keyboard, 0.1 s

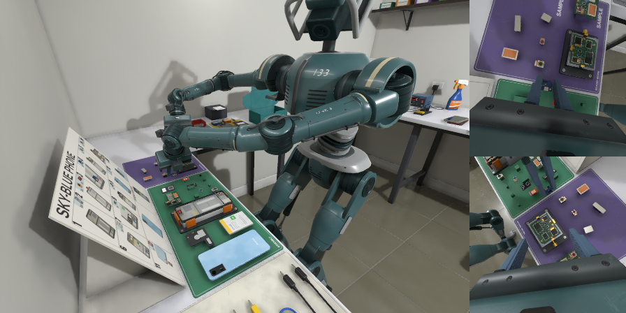R -241 370 868, 8 82 -57, -99 -1 -15, 83. L -239 417 722, -26 85 46, 86 -1 51, 22. Base. Camera 454, -1 45 89, 100 2 0

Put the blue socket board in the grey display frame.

L> r2 s1 x2
